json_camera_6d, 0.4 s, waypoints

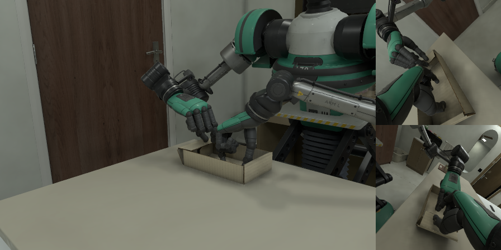R 49 35 904, 31 94 13, 63 -10 -77, 0, tips 17 41 120, 15 68 125, 7 43 74, -10 40 66, -21 39 59. L 111 90 840, -9 98 15, 72 17 -67, 31, tips 10 -15 124, 15 -79 125, 6 -44 73, -10 -41 64, -22 -39 58. Base. Camera 319, -3 -97 -25
{"right": {"position": [0.049, 0.035, 0.904], "rotation": [0.712, -0.324, 0.623, 0.630, -0.099, -0.771], "gripper": 0.000, "thumb": [0.017, 0.041, 0.120], "index": [0.015, 0.068, 0.125], "middle": [0.007, 0.043, 0.074], "ring": [-0.010, 0.040, 0.066], "little": [-0.021, 0.039, 0.059]}, "left": {"position": [0.111, 0.090, 0.840], "rotation": [0.689, -0.049, 0.723, 0.720, 0.167, -0.674], "gripper": 0.031, "thumb": [0.010, -0.015, 0.124], "index": [0.015, -0.079, 0.125], "middle": [0.006, -0.044, 0.073], "ring": [-0.010, -0.041, 0.064], "little": [-0.022, -0.039, 0.058]}, "base": [0.000, 0.000, 0.000]}

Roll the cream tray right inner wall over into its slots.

{"right": {"position": [0.045, 0.033, 0.904], "rotation": [0.709, -0.321, 0.628, 0.621, -0.139, -0.771], "gripper": 0.032, "thumb": [0.014, 0.008, 0.125], "index": [0.015, 0.071, 0.125], "middle": [0.006, 0.043, 0.075], "ring": [-0.010, 0.040, 0.066], "little": [-0.021, 0.040, 0.059]}, "left": {"position": [0.113, 0.111, 0.842], "rotation": [0.689, -0.067, 0.721, 0.721, 0.163, -0.674], "gripper": 0.040, "thumb": [0.015, -0.009, 0.124], "index": [0.015, -0.084, 0.125], "middle": [0.006, -0.044, 0.073], "ring": [-0.010, -0.041, 0.064], "little": [-0.021, -0.039, 0.059]}, "base": [0.000, 0.000, 0.001]}
